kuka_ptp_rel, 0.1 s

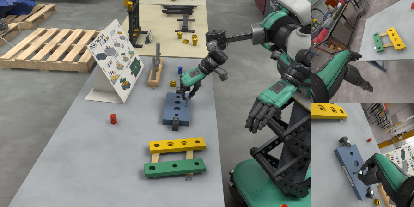R joints 89 22 -75 97 -142 95 -124, 587 -35 74, 5 -26 -96, 100 9 2, 1, tips 15 36 124, 16 58 125, 6 45 63, -10 42 56, -22 42 51. L joints 101 87 -64 114 77 -83 37, 498 397 213, 0 1 -100, -98 -19 -1, 96, tips 15 12 123, 21 -106 124, 4 -106 125, -13 -107 122, -28 -104 102. Torso joints 174. Base. Camera 1046 1140 782, -22 -83 -51, -97 26 0

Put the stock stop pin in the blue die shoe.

R: PTP_REL {A1 -0.38, A2 0.30, A3 -0.62, A4 0.36, A5 -1.05, A6 -0.74, A7 0.57}
R: GRIP(0.0)
